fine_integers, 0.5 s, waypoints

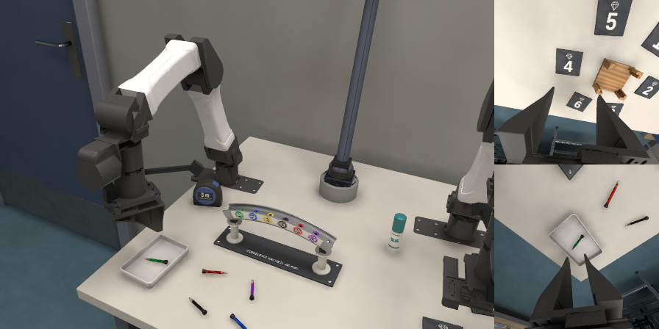R 406 -294 102, 5 0 -100, 57 82 3, 26. L 394 296 124, 2 2 -100, 0 100 2, 75. Camera 966 140 651, -79 -33 -51, -39 92 0
40559,-29446,10201,9278,29475,269,2636,39410,29617,12381,15,31185,344,7500

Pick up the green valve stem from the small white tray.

41449,-29709,6688,17483,25838,137,2636,39410,29615,12381,16,31185,344,7500
